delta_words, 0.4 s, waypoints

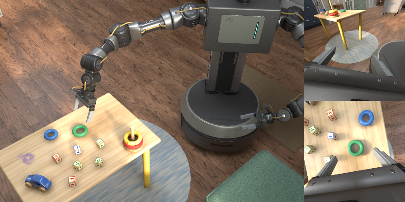R -364 1313 1259, -31 91 -27, -66 0 75, 110. L 496 1442 1315, -94 33 7, 18 31 93, 110. Camera 1896, 0 70 72, 100 0 0

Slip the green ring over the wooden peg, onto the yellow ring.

R down 41 tipaway 0 L down 41 tipaway 0
